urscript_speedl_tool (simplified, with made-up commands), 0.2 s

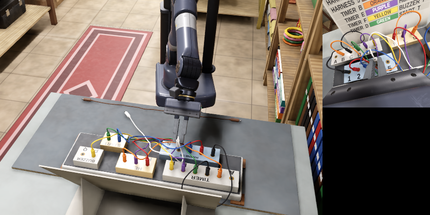R 58 788 792, -14 72 -68, -98 0 21, 11. Base. Camera 1022, 0 64 77, 100 -1 0

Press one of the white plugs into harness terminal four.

speedl(in_tool([-0.035, -0.011, 0.019, 0.00, 0.00, 0.00]), a=5)
rq_move(255)
set_base([0.000, 0.000, 0.00])
